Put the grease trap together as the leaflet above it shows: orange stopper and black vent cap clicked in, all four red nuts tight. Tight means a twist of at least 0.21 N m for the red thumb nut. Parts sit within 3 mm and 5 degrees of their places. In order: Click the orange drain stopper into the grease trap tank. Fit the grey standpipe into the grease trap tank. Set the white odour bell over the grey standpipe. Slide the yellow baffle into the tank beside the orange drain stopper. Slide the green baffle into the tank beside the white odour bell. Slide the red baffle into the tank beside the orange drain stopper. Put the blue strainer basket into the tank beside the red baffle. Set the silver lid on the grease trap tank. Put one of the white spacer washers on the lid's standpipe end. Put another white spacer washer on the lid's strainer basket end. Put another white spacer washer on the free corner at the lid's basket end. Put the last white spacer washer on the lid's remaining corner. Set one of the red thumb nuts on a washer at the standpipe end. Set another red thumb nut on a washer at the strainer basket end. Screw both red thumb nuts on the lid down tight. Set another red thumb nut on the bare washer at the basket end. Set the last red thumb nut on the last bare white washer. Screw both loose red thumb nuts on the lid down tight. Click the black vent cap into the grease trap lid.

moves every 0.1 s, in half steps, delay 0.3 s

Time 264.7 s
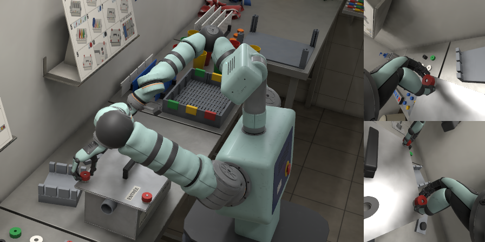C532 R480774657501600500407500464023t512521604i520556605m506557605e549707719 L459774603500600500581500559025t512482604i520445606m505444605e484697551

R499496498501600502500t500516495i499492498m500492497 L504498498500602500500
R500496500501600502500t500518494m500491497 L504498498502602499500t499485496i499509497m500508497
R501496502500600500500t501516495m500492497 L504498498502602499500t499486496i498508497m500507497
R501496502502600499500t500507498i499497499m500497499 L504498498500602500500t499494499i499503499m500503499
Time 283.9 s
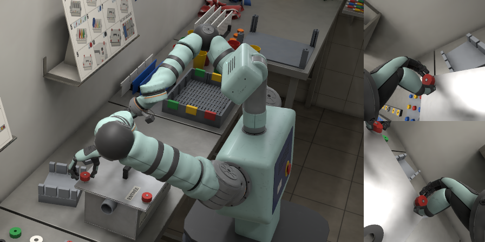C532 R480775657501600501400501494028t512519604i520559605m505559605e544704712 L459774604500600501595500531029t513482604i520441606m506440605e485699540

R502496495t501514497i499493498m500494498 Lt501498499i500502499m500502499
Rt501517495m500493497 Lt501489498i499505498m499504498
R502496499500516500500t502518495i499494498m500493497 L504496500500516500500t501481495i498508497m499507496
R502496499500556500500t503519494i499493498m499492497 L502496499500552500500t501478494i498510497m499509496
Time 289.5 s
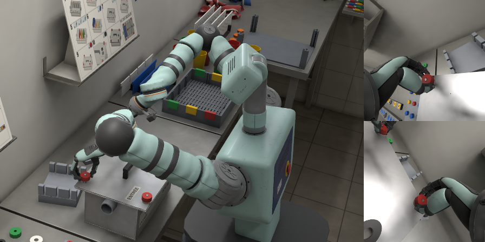C532 R480775657500600499402501518022t512522604i520555605m505557605e543703711 L460775604500600500599500512021t515478604i520445605m505444605e485699539

R504496500503544501500t500499500i500502500m500502500 L504496498500542500500t499501500i500498500m500498500
R503498501502504499500t501499500i500503500m500502500 L503498501502506499500t498502500i500498500m500497500
R504498503500478500500t500498500i500503500m500502500 L504496503502480499500t498502500i499498500m500497500
R504498503500458500500t500497500i500503500m500503500 L502496504500460500500t498505500i499494500m500495500
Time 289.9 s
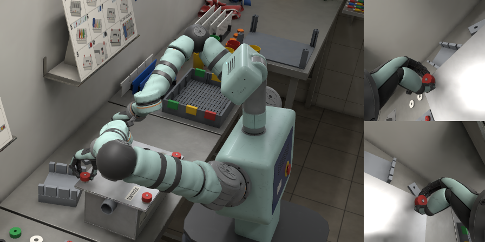C532 R480775657500600499426500568024t512520604i520556606m506559605e535700700 L460775603500600500592500462024t515480605i520443606m505443606e487702526

R504496503500436500500i500503500m500502500 L501498502498440501500t499504500
R503498501500420500500t500498500i500503500 L500498500498428501500t499502500m500498500e486480573
R503498501500414500500m500501500 L501496502500422500500i501500500
R503498501500414500500t500505500i500495500m500496500 L503496501500420500500t500494500i501506500m501505500
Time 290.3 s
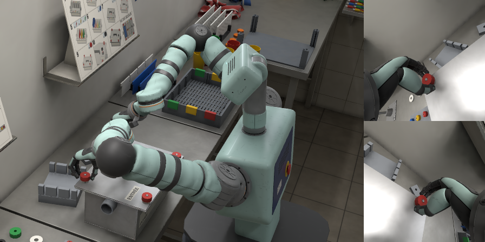C532 R480775657500600500413500550030t512518604i520560605m506561605e537700702 L460775604500600500598500482032t513483605i519439606m505438606e487701529

R503498501497416499500i500495500m500495500 L502498499498422501500m501506500
R502496499498428501500i500495500 L502496499498436501500i500507500m500506500
R500494500499462503500t500499500i500495500m500495500 L502496499498466501500t500501500i500507500m500506500
R499496498498490501500i500495500m500495500 L501498497500490500500t500501500i500507500m500502500
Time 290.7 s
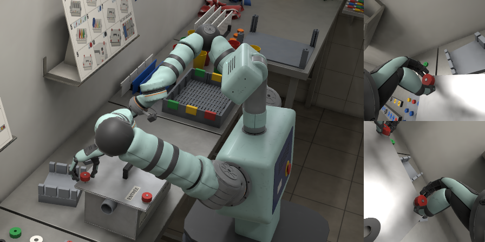C532 R480775657501600500402501480026t512520604i520558605m506559605e547706716 L459775604500600500588500547028t513481605i520441606m506441606e484698547

Ri500499500m500495500 Lt501493499i499504499m500504498
Rt499508499i500498499m500499499 Lt502483496i498506498m499507497
R503496501500510500500t500517496i499494498m500496498 L503496501500512500500t503475492i498509496m499510495
R503498501500536500500t501520495i499493498m499495497 L503496501500536500500
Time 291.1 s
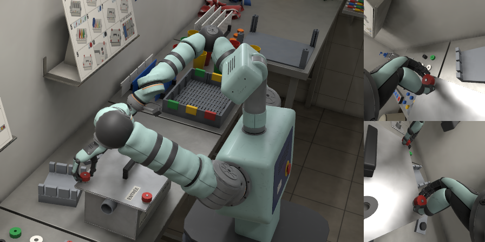C532 R480775657500600500407500463024t514518605i520554606m506555606e549707718 L459775603500600500580500560025t512482605i521445606m506443606e484698551

R502498499500558500500i499492498m499493497 L502498499500556500500t503476492i498512496m500511496
R502496499500564500500t501519494i498491497m499491496 L502496499500564500500t501479493i498511497
R500496500500566500500 L502496499500564500500
R500496500500568500500t502519494i498490497 L502496499500564500500t500476492i499512496m500512496
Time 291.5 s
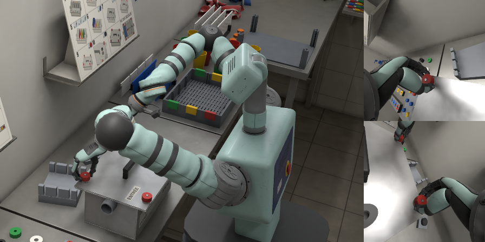C532 R480775657500600499401500488021t513521604i520554605m505556605e547706716 L460775604500600500592500539021t514478604i520445605m505444605e484698546

R501496502502568499500t503520494 L502496499500566500500t500474491i498513496m500512495
R503496501502568499500t503522493m500490496 L504496498502566499500
R503496501500556500500t504524491i498489496m500489495 L504496500503556501500
R503496501500530500500t505525491 L502496499501530502500
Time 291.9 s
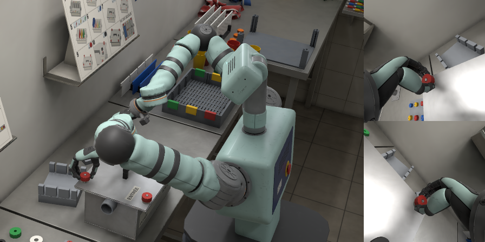C532 R480775657500600499405500532021t512521604i520553605m505555605e541703710 L460775604500600499600500496021t514478604i520446605m505444605e485699537

Rt507525491m499488495 Lt498474490
L503496501
hold
R504496503500508500500 L503496501500510500500
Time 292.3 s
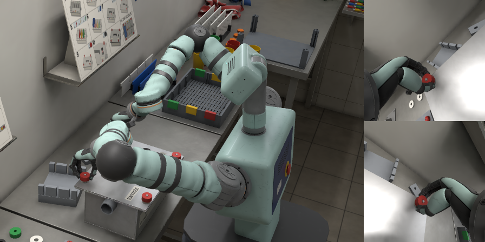C532 R480775657500600500421500561020t510522604i520553605m506556605e536701701 L460775604499600500593501464021t516478605i520445606m506445605e487702526

R504496503500530500500t508525491 L503496501500530500500
R503496501500548500500 L504496498500546500500
R504496500500554500500 L504496498500554500500t497475490i499513495
R505496502500546500500t509525491 L504496498500546500500
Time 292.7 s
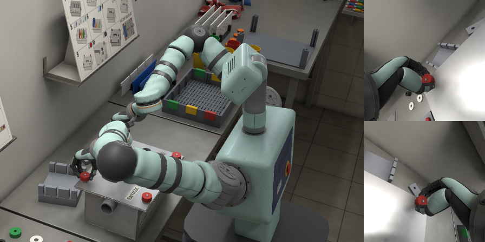C532 R480775657500600499427500569020t510522604i520553605m505556605e534700698 L460775604500600500589500455021t514478604i520445606m506444605e488703524

R505496502502524499500 L502496499500526500500
R505496502502508499500t511524491
hold
hold
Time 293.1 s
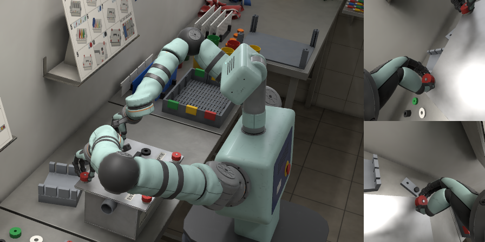C532 R480775657500600500452500587020t509522604i520553605m505557605e531700692 L460775604500600500571500429020t515478604i521445605m506444605e490705518

R505496502500526500500t512525491i498489496m499486494 L504496500500528500500
R505496502500546500500 L504496500500550500500
R504496500500532500500 L504496498500536500500
R506496499500512500500 Lt496476491i498512496m499513495
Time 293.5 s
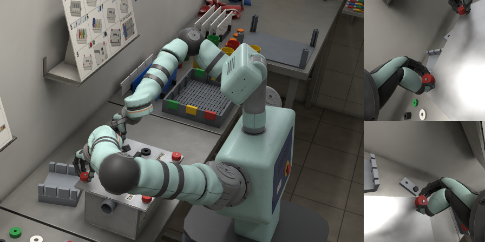C532 R480775657500600500459500591020t510522604i520553605m505556605e530700690 L460775604500600500564500423020t514477604i521446605m506444605e490705517

R507496501t513524491
L504496500500502500500
Rt514525491
Lt494476491
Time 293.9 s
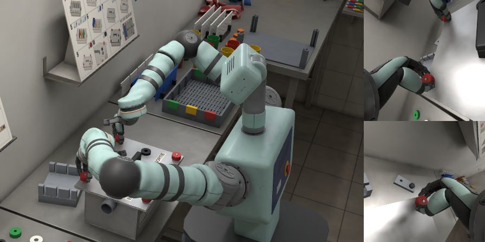C532 R479775657500600500473500596020t510522604i521552605m506557605e529700687 L460775604500600500552500414020t515477604i521445605m505444605e491706516

Rt511519494i498492497m499489496 Lt495482494i498509497m500510496
Rt504506499i499497499m500496499 Lt498494498i499503499m500504499
Rt499499500i500501500m500501500 Lt500501500i500499500m500499500
Rt499499500i500501500m500501500 Lt500501500i500499500m500499500
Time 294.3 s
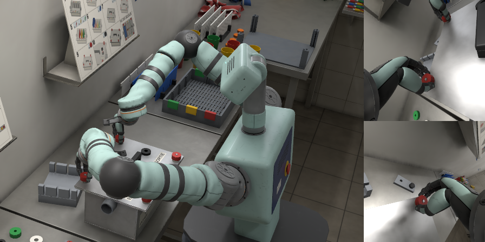C532 R480775657500600500472499596020t510522604i521553605m506557605e529700687 L460775604500600500551500414020t515477604i521445605m505444605e491706516

Rt500498500i500502500m500501500 Lt499502500i500499500m500498500
Rt500498500i500502500m500501500 Lt499502500i500498500m500498500
Rt501494500i499506500m500505500 Lt499506500i500495500m500495500
Rt502496500i499507500m499505499 Lt498505500i499494499
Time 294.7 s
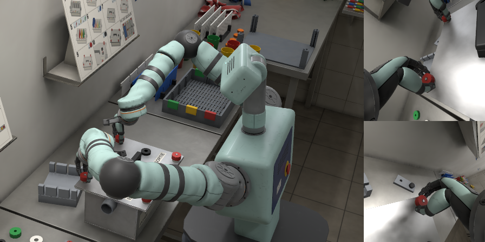C532 R480775657500600501473499596024t509520604i521555605m506560606e529700687 L460775603500600500551500414024t516479604i521443605m504442606e491706516

Ri499507500 Li499496500m501497500
Rt502499500i499504500m499500500 Lt498501500
Ri499501500m500498500
R503498501498498501500i500499500 L501496502500498500500
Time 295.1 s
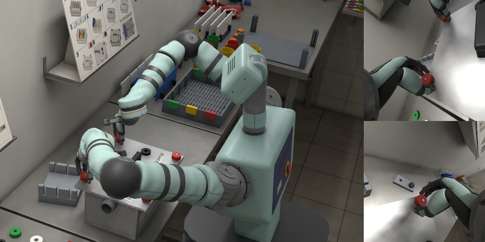C532 R480775657500600500473500596035t511516604i521562605m505564605e529700687 L460775603500600500551500414034t514484604i521437605m505437606e491706516

R503496501498494501500 L503496501500494500500
R503496501500478500500 L504498503500478500500e498490510
R503496501500456500500 L503498501500456500500
R504498503500428500500 L503496501500430500500
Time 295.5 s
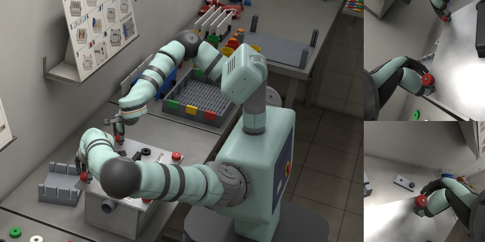C532 R480775657500600500471500596034t512516604i520563605m505563605e529700688 L460775603500600500553500415035t513484604i520437605m505437606e491706516

R504498503500408500500 L502496504498408501500
R504498503498400501500 L500496504498398501500
R502496504498396501500t501502500i500498500m500498500 L500496504498396501500t500497500i500503500m500504499
R501498502500396500500t501504500i500496500m500495500 L501496502498396501500t500495500i500505500m500506499
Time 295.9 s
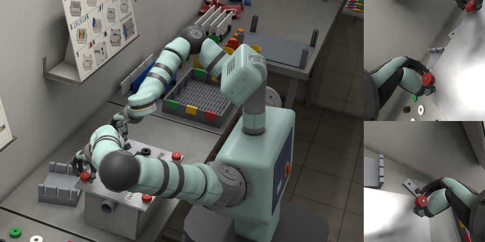C532 R480775657500600500428500569034t512516604i520563605m505563605e535699698 L460775603501600500587499451035t513484604i520437605m505437606e489703523

R503498501500404500500i500496500 L502496499499402503500i500506500
R502496499498442501500t500504500i500496500m500495500 L504498498498440501500t500499500i500506500m500505500
R500496500498482501500t500499500i500496500m500495500 L504498500498480501500t501501500i500506500m500504500
Ri500496500m500495500 L501498497i500506500m500499500
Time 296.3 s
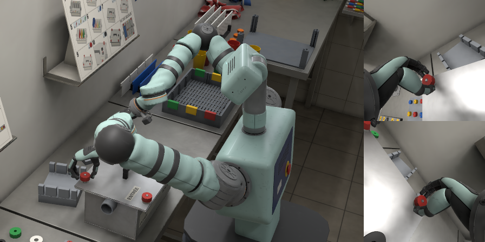C532 R480775657500600501400500498028t513518604i520559605m505559605e545704714 L459775604500600501596500527028t512482604i520441605m505442605e485698542

Ri500496500m500495500 Lt500499500i499501500m500501500
Ri500496500m500501500 Lt501491499i499504499m500504499
Ri500495500 Lt501484497i499506498m500507498
R504498498500504500500t500505500i499499500m500497499 L504496500500504500500t501489498i499504498m500504498
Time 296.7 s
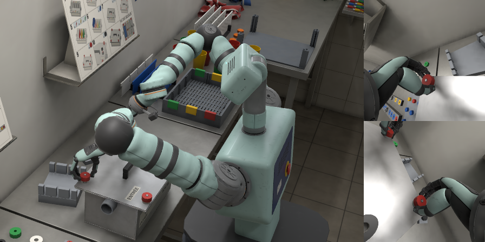C532 R480774657500600500400500490026t513517604i520555605m505555606e546705715 L459775604499600500594501535026t513483604i521446606m505443605e484698545

R504500498500522500500t501514497i498494498m500492497 L504498498500522500500t500487497i499506498m500506498
R504500498500542500500t501515497m500491497 L504498498500544500500t500485496i498508497m499507497
R504498498500552500500t502517496i499492497m499491497 L504498498500554500500t500483495i499510497m499509497
R504498498500552500500t504518495i499491497m499489496 L502498499500550500500t498480494i498511496m500509496
